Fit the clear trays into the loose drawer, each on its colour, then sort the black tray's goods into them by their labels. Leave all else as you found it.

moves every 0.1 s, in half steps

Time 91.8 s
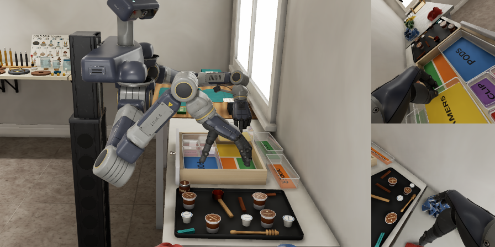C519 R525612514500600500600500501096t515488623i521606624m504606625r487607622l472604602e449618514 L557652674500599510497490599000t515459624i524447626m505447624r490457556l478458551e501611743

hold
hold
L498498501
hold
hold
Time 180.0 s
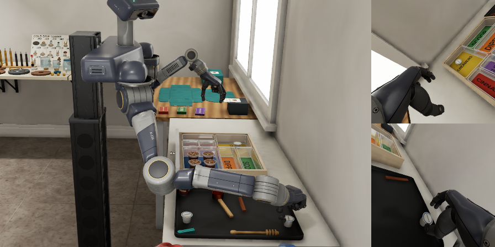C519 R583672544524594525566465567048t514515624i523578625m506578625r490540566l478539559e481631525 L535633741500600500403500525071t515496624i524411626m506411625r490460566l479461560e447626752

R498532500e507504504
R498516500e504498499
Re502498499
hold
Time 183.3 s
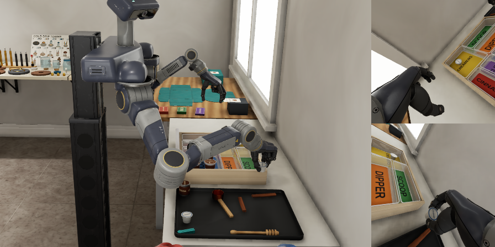C519 R570657604515598515569479570022t515528624i523565625m507565625r490542556l478542551e490624525 L535633741500600500403500525071t515496624i524411626m506411625r490460566l479461560e447626752

R476498603497500505500e563492537
R475498605497500503500e564496547
R476498603497500503500
R476498603495500505500t500510498i500495499r500501499
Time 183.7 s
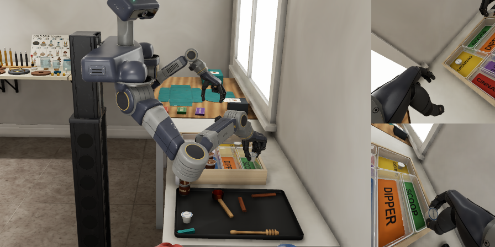C519 R565657627512599512569483571022t515528624i523565625m507565625r490542556l478542551e504623535 L535633741500600500403500525071t515496624i524411626m506411625r490460566l479461560e447626752

R476500603495500505500
R478500604497500503500e560494579
R478498602497500503500e557488585
R476496601495500505500e551486591
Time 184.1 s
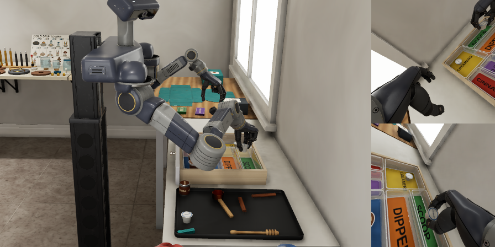C519 R561657651508599508569489571022t515528624i524564625m507565625r490543556l478542551e517622553 L535634741500600500403500525071t515496624i524411626m506411625r490460566l479461560e447627752

R476498603495500505500e543486598
R476498603497500503500e535484600
R476498601497500503500e526482601
R476498601497500503500e519480604
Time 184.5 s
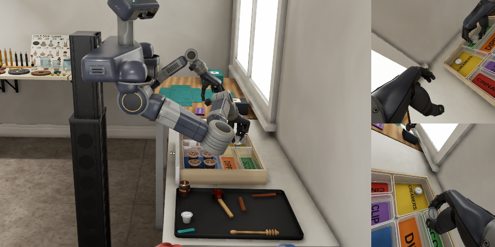C519 R556657674504600504570494571022t515528624i524564625m507565625r490543556l478542551e525618575 L535634741500600500403500525071t515496624i524411626m506411625r490460566l479461560e447626752

R476498603497500503500e510478606
R474498601497500503500e502478608
R478500595497500503500e492480603
R482514570497500503500
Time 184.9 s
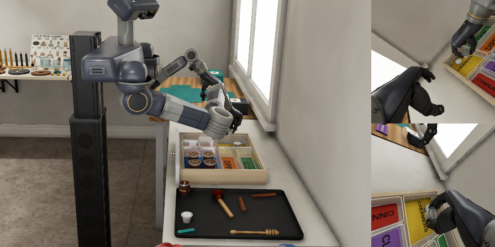C519 R551657694501600501570499571022t515528624i524564625m507565625r490543556l478542551e526613598 L535634741500600500403500525071t515496624i524411626m506411625r490460566l479461560e447627752

R488524540
R494518515
R498506501
R499500498
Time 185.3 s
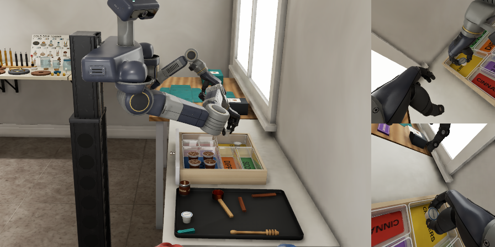C519 R549661702500600500570500571022t515528624i524564625m507565625r490543556l478542551e524614604 L535634741500600500403500525071t515496624i524411626m506411625r490460566l479461560e447626752

hold
hold
hold
hold
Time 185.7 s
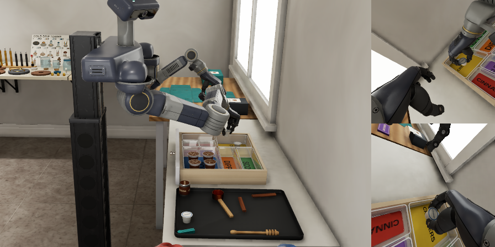C519 R549661702500600500570500571022t515528624i524564625m507565625r490543556l478542551e524614604 L535634741500600500403500525071t515496624i524411626m506411625r490460566l479461560e447626752

R499498496
Rt502510497m499496499
hold
hold
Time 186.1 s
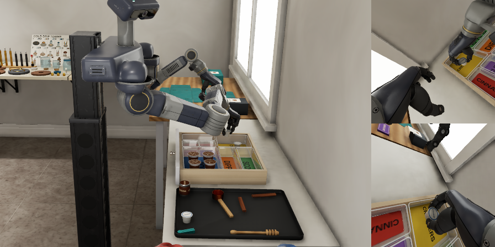C519 R550661702500600500570500571022t515528624i524565625m506565625r490543556l478542551e524614604 L535634741500600500403500525071t515496624i524411626m506411625r490460566l479461560e447627752

R499518498498500500500
R498538500
R498548500
R499550498
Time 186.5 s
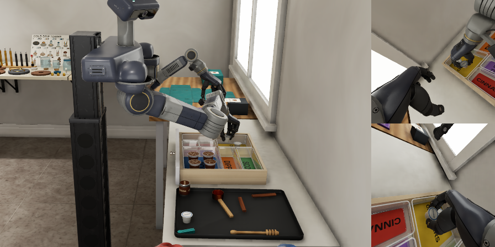C519 R550668702500600499570501571022t515528624i524565625m506565625r490543556l478542551e523617605 L535634741500600500403500525071t515496624i524411626m506411625r490460566l479461560e447627752

R499542498e493514502
R499530498e495508503
R498514500e496504499
R497506497
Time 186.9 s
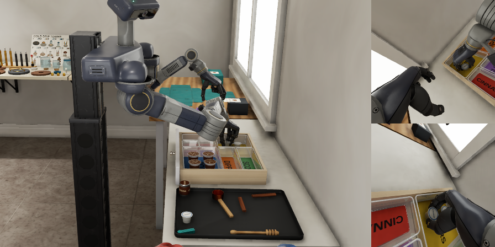C519 R550675702500600499570501571022t515528624i524565625m506565625r490543556l478542551e522619605 L535634741500600500403500525071t515496624i524411626m506411625r490460566l479461560e447626752

hold
R499498498
hold
Rt500509498i499494498
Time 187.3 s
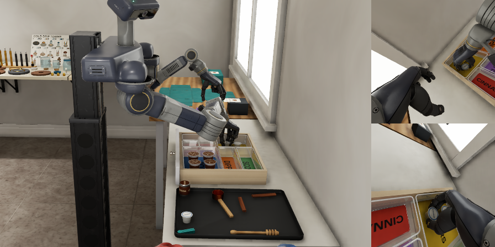C519 R550675702500600499570501571022t515528624i524565625m506565625r490543556l478542551e522619605 L535634741500600500403500525071t515496624i524411626m506411625r490460566l479461560e447626752

hold
hold
Rt500505499i499497500m500498500
Rt501500500i500501500m500501500
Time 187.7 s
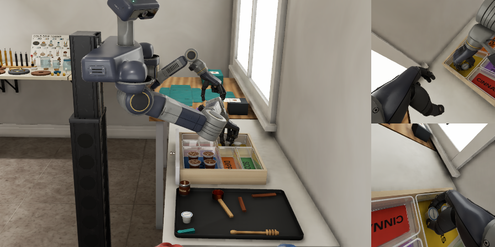C519 R550675702500600499570501571022t515528624i524565625m506565626r490543556l478542551e522619605 L535634741500600500403500525071t515496624i524411626m506411625r490460566l479461560e447626752

Rt501499500i500502500m500501500
Rt501498500i500503500m500503500
Rt500497500i500504500m500504500
Rt500492500i500508500m500509500r500499502l500499501
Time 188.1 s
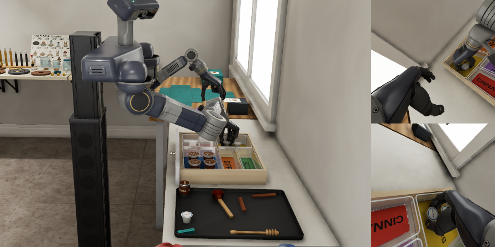C519 R550675702500600499570501571030t515524624i524569625m506569626r490543556l478542551e522619605 L535634741500600500403500525071t515496624i524411626m506411625r490460566l479461560e447626752

Ri500507500r500498506l501498505
Ri500505500r500499504l500499503
Rl501498503
Rr500499505l501498503
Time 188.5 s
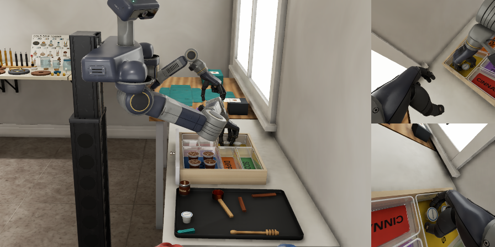C519 R550675702500600499570501571042t515518624i524575625m506576626r490541560l479539555e522619605 L535634741500600500403500525071t515496624i524411626m506411625r490460566l479461560e447626752

Rr500499505
Rr500500504
Rr500500502l500500501
Rl500500501
hold
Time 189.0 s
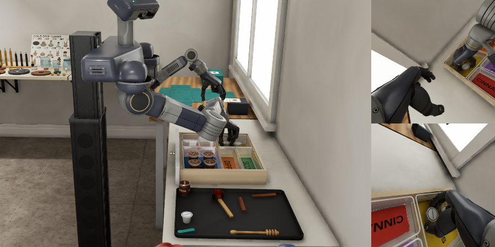C519 R550675702500600499570501571043t515518624i524575625m506576626r490540566l479538558e522619605 L535634741500600500403500525071t515496624i524411626m506411625r490460566l479461560e447626752

R499486498l500501501
R499464498
R496438493500498500500
R491416479500494500500
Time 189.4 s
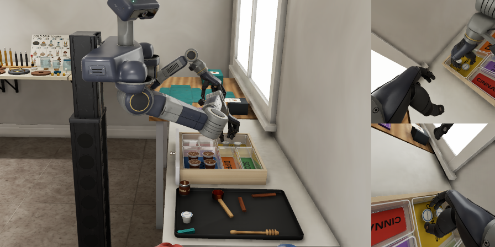C519 R549666701500600499569501572043t515518624i524575625m506576626r490540566l478539559e523617604 L535634741500600500403500525071t515496624i524411626m506411625r490460566l479461560e447626752

R485426453500488500500t500497500i500503500m501503499e523476450
R475460421500482500500e519496416
R467488401500476500500m500502500e508516395
R465498394500474500500e495526389
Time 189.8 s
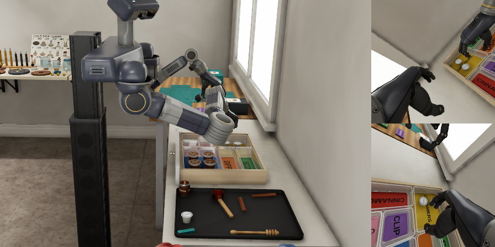C519 R544658684501600500558500582048t515515624i524578625m506579625r490540566l478539559e527616587 L535634741500600500403500525071t515496624i524411626m506411625r490460566l479461560e447627752

R465500394500474502500e486522391
R465502394500474502500e478516389
R467500395500474502500e470514391
R465500394500474502500e461512395
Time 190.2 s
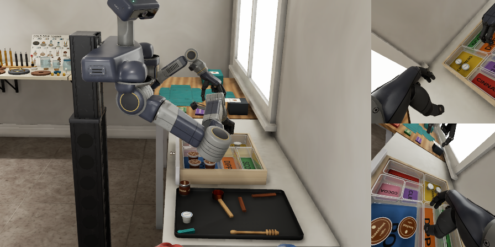C519 R537658661500600500541499591048t515515624i524578625m506578625r490540566l478539559e522620562 L535634741500600500403500525071t515496624i524411626m506411625r490460566l479461560e447627752

R465502394498474500500e453508399
R464502396498474500500e446504404
R464500396500474502500e437502408
R467500395500474502500e427500412
